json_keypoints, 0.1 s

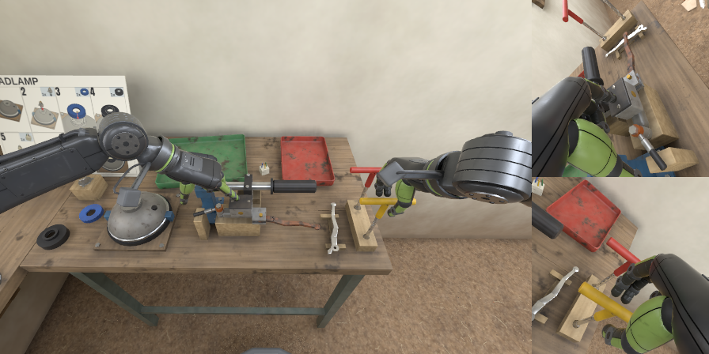R 402 -247 962, 0 -1 -100, 100 0 0, 34, tips 15 23 124, 24 71 125, 6 71 125, -10 40 66, -21 39 60. L 441 127 918, 15 1 -99, -9 100 0, 72, tips 15 12 123, 15 -106 124, 6 -44 75, -10 -40 67, -21 -39 60. Base. Head 0 47. Camera 102 0 1354, 68 0 -73, 0 -100 0
{"right": {"points": [401.8, -245.3, 1082.3, 374.9, -247.2, 962.3, 428.6, -247.0, 962.3], "thumb": [15.0, 22.5, 124.3], "index": [23.7, 71.5, 124.9], "middle": [6.0, 71.0, 125.3], "ring": [-10.0, 40.0, 66.4], "little": [-21.5, 39.4, 59.7]}, "left": {"points": [422.7, 125.5, 1036.4, 436.7, 172.4, 917.6, 444.7, 80.8, 917.9], "thumb": [15.1, 12.3, 123.0], "index": [15.3, -105.6, 123.7], "middle": [6.2, -43.8, 74.6], "ring": [-10.0, -40.2, 66.5], "little": [-21.1, -38.6, 59.8]}, "base": [0.0, 0.0, 0.000], "head": [0.002, 0.819]}

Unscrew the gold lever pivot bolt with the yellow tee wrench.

{"right": {"points": [401.7, -245.8, 1076.2, 374.7, -247.6, 956.2, 428.7, -247.4, 956.2], "thumb": [15.2, 22.7, 124.5], "index": [23.6, 71.3, 124.5], "middle": [6.0, 71.0, 125.2], "ring": [-10.0, 40.0, 66.5], "little": [-21.0, 39.6, 59.8]}, "left": {"points": [422.6, 125.4, 1035.1, 436.7, 172.2, 916.3, 444.7, 80.8, 916.7], "thumb": [15.1, 12.0, 123.1], "index": [15.6, -105.7, 124.2], "middle": [5.7, -43.2, 75.0], "ring": [-10.1, -40.4, 66.4], "little": [-20.7, -38.5, 59.9]}, "base": [0.0, -0.1, 0.000]}
